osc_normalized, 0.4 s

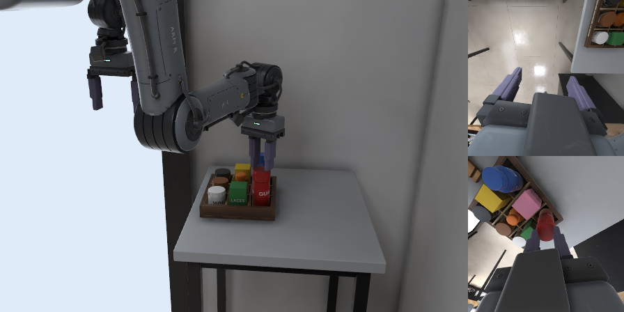R 428 -342 139, 1 0 -100, -34 -94 0, 31. L 320 -21 288, 0 0 -100, 0 -100 0, 94. Base. Camera -601 -572 555, 90 26 -35, 28 -96 0

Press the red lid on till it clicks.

[0.000, -0.001, -0.011, 0.000, 0.000, 0.000, 0.61, 0.000, 0.000, 0.000, 0.000, 0.000, 0.000, -1.00, 0.000, 0.000, 0.000]
